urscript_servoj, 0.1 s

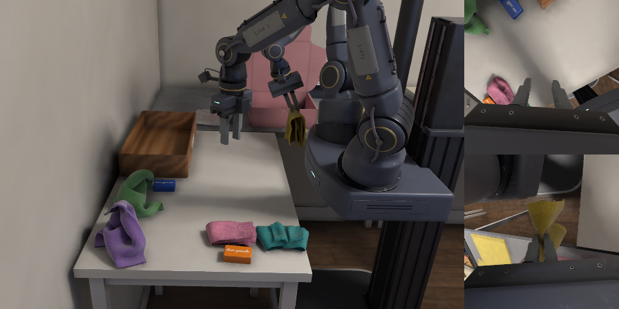R joints 55 6 38 136 -32 63 -81, 183 -302 891, -41 1 -91, 91 -1 -41, 8. L joints -26 27 -4 106 -20 57 -5, 413 88 943, 0 0 -100, -65 -76 0, 38. Torso joints 480. Base. Camera 440 1113 1371, -3 -91 -42, -100 2 3
servoj([0.9615, 0.1113, 0.6601, 2.3725, -0.5601, 1.1010, -1.4145]) # right
rq_move(237) # right
servoj([-0.4599, 0.4760, -0.0632, 1.8447, -0.3572, 0.9915, -0.0810]) # left
rq_move(167) # left
set_torso([0.480])
set_base([0.000, 0.000, 0.0000])

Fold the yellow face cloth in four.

servoj([0.9337, 0.2585, 0.6234, 2.3723, -0.6742, 1.0764, -1.2892]) # right
rq_move(243) # right
set_base([0.000, 0.000, -0.0001])
